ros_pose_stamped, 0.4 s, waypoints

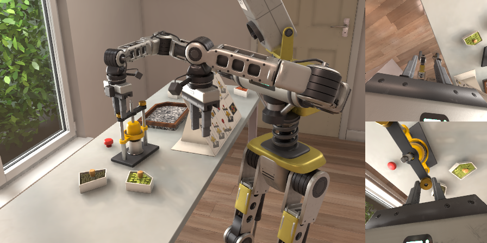R 461 -362 1088, 0 0 -100, -14 99 0, 29. L 459 119 1197, 0 0 -100, -10 -99 0, 43. Base. Camera 1037 876 1633, -52 -76 -40, -82 58 -3
right_pose: {position: {x: 0.4610, y: -0.3616, z: 1.0877}, orientation: {x: -0.072, y: 0.997, z: 0.001, w: 0.001}}
right_gripper: {position: 0.0288}
left_pose: {position: {x: 0.4590, y: 0.1194, z: 1.1973}, orientation: {x: 0.999, y: -0.052, z: 0.000, w: 0.002}}
left_gripper: {position: 0.0428}
base: {forward: 0.0000, left: 0.0000, turn_left: 0.000}

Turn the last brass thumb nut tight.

right_pose: {position: {x: 0.4611, y: -0.3619, z: 1.0875}, orientation: {x: -0.013, y: 1.000, z: 0.001, w: 0.001}}
right_gripper: {position: 0.0000}
left_pose: {position: {x: 0.4590, y: 0.1193, z: 1.1973}, orientation: {x: 0.999, y: -0.051, z: 0.000, w: 0.002}}
base: {forward: -0.0002, left: 0.0000, turn_left: 0.000}
